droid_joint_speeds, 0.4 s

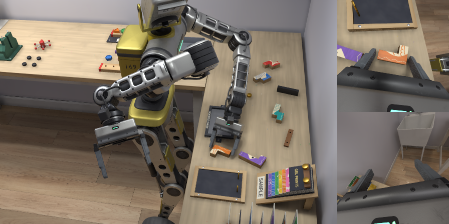R joints 134 19 58 133 112 89 -108, 83 -615 435, 45 -77 -46, -87 -50 -2, 110. L joints 68 6 -108 88 -93 33 -31, 299 -164 25, -20 -62 -76, -95 30 0, 86. Torso joints 473. Base. Camera 380 -1206 1250, -20 69 -69, 98 21 -7

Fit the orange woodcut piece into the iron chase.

[0.00, 0.00, 0.00, 0.00, 0.00, 0.00, 0.00, 0.00, 0.25, -0.27, -0.13, -0.02, -0.22, 0.35, 0.52, 0.22, 0.000, 0.000, 0.000, 0.000]
